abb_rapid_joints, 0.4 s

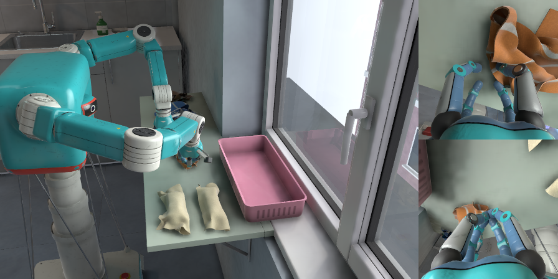R joints 75 52 -77 100 97 -57 -112, 467 -117 56, 0 42 -91, -98 16 8, 0, tips 0 -2 123, 7 0 123, 0 6 123, -7 0 119. L joints 98 41 -108 110 -90 56 70, 398 126 16, 0 -1 -100, 96 -26 0, 37, tips 0 27 125, 24 0 123, 0 -24 123, -24 0 123. Torso joints 378. Base. Camera 335 -1285 768, 15 87 -47, 98 -18 -1
T_ROB_R: MoveAbsJ [74.7,51.9,-77.3,99.7,96.6,-57.5,-111.7], vmax, fine, tool0;
T_ROB_R: g_MoveTo 0.0;
T_ROB_R: Set_thumb [0.0,-2.2,122.8];
T_ROB_R: Set_index [6.8,0.0,123.4];
T_ROB_R: Set_middle [0.0,5.8,123.0];
T_ROB_R: Set_ring [-6.8,0.0,119.3];
T_ROB_L: MoveAbsJ [97.8,41.1,-108.3,109.7,-89.6,55.6,70.1], vmax, fine, tool0;
T_ROB_L: g_MoveTo 37.4;
T_ROB_L: Set_thumb [0.0,26.7,124.5];
T_ROB_L: Set_index [24.0,0.0,123.4];
T_ROB_L: Set_middle [0.0,-24.2,123.0];
T_ROB_L: Set_ring [-23.6,0.0,122.7];
Set_torso [377.8];
Set_base [0.0,0.0,0.0];

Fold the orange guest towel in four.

T_ROB_R: MoveAbsJ [74.9,51.8,-77.3,99.5,96.8,-57.7,-111.8], vmax, fine, tool0;
T_ROB_R: Set_thumb [0.0,19.2,105.6];
T_ROB_R: Set_index [-25.5,0.0,96.3];
T_ROB_R: Set_middle [0.0,-25.0,96.6];
T_ROB_R: Set_ring [14.7,0.0,102.5];
T_ROB_L: MoveAbsJ [97.3,40.9,-108.6,109.0,-89.0,55.9,69.6], vmax, fine, tool0;
T_ROB_L: g_MoveTo 36.2;
T_ROB_L: Set_thumb [0.0,25.1,123.7];
T_ROB_L: Set_index [24.0,0.0,122.7];
T_ROB_L: Set_middle [0.0,-24.0,123.0];
T_ROB_L: Set_ring [-24.5,0.0,123.6];
Set_base [-0.1,0.0,0.0];
